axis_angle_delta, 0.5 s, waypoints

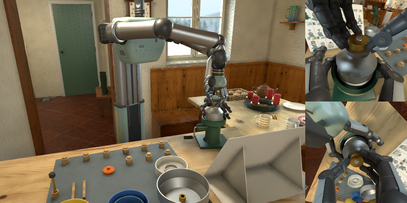R 590 85 236, 1 -4 -100, 97 24 0, 31, tips 0 -23 145, 23 16 145, 0 26 147, -23 15 145. L 589 86 172, 65 -68 -33, -72 -70 1, 84, tips 0 52 145, 23 -78 145, 0 -49 147, -23 -78 145. Base. Camera 1231 -857 607, -74 60 -31, 63 77 -2

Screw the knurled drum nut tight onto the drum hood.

right position: 0.2 0.1 0.0; rotation: -0.01 0.04 1.00 58.3; gripper: 3.9; thumb: 0.0 -0.5 0.0; index: 0.0 0.6 0.1; middle: 0.0 0.5 0.0; ring: 0.0 0.6 0.1
left position: -0.1 0.0 0.0; rotation: 0.85 -0.52 -0.02 0.3; gripper: 6.9; thumb: 0.0 -2.3 -0.1; index: 0.0 0.0 0.0; middle: 0.0 3.6 -0.6; ring: 0.0 0.0 0.0
base: 0.0 0.0 0.0
